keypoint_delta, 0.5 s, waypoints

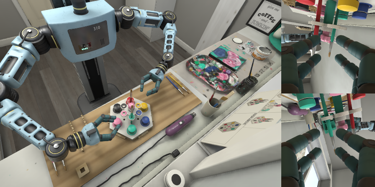R -71 579 249, 79 24 56, -51 -23 83, 24, tips 19 -20 131, 19 20 131, -19 20 131, -19 -20 131. L 68 579 437, -55 27 -79, 83 17 -53, 23, tips 19 20 131, 19 -20 131, -19 -20 131, -19 20 131. Base. Camera 720, 6 81 58, 100 -7 0

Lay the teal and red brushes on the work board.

R586512529484433547458453539t500500500i500501500m500501500 L448514446462427509472441523t500500500m500499500 B500500500
